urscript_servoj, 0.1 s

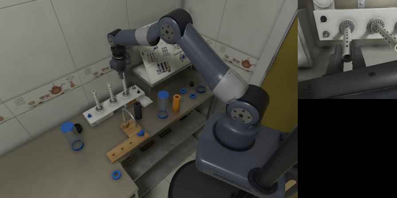R joints 11 62 46 0 71 -2, 668 -116 968, 0 -1 -100, 15 99 -1, 16. Torso joints 571. Base. Camera 141 544 1614, 35 -62 -71, -89 -46 -3
servoj([0.1865, 1.0752, 0.8115, -0.0083, 1.2471, -0.0373])
rq_move(217)
set_torso([0.571])
set_base([0.000, 0.000, 0.0000])

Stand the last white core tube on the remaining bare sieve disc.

servoj([0.1861, 1.0878, 0.8208, -0.0083, 1.2252, -0.0367])
rq_move(240)
